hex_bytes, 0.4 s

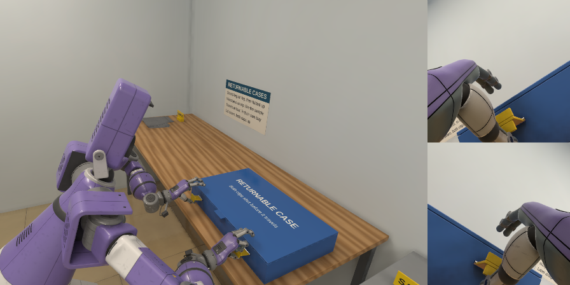R 151 699 773, 78 46 43, 40 -89 22, 84, tips 15 -3 124, 24 95 125, 7 96 125, -10 40 66. L -34 698 1105, 78 45 44, -40 89 -22, 83, tips 15 2 124, 24 -95 126, 6 -96 125, -10 -40 66. Base. Camera 789, 2 37 93, 100 -6 0

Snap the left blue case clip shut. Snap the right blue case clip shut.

80587A7D28008008002488008008008008008008008008008008008007FD78E7D5800800800253800800800800800800800800800800800800800800800
